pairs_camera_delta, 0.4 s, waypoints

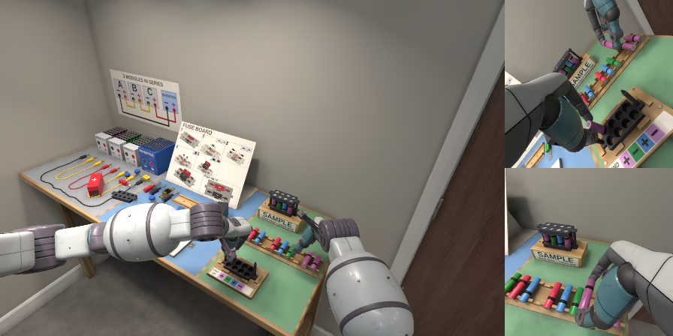R 163 251 928, -45 63 63, 55 -36 76, 39, tips 21 17 153, 21 97 155, 9 55 79. L -63 261 901, -19 72 67, -68 39 -62, 7, tips 21 -39 153, 24 -75 155, 9 -56 78. Base. Camera 1622, 4 -86 -50

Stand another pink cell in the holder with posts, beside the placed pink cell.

R: position x=-32 y=-20 z=-14 rotation rx=-4.6 ry=+2.4 rz=+16.4 grip=-15 thumb thumb_x=+0 thumb_y=+13 thumb_z=-1 index index_x=+1 index_y=-13 index_z=-1 middle middle_x=+0 middle_y=+0 middle_z=+0 | L: position x=+0 y=-2 z=-2 grip=+14 thumb thumb_x=+0 thumb_y=+11 thumb_z=+0 index index_x=-2 index_y=-12 index_z=+0 middle middle_x=+0 middle_y=+0 middle_z=+4 | base forward=+0 left=+0 turn_left=+0.0
